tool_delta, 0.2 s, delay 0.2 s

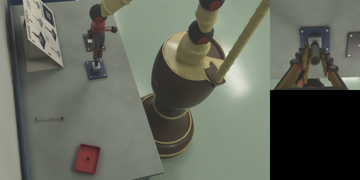R -16 1279 1020, 1 100 0, -27 1 96, 24. Base. Camera 1432, 12 84 53, 99 -14 0

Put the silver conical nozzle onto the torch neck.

R498500501500500500515
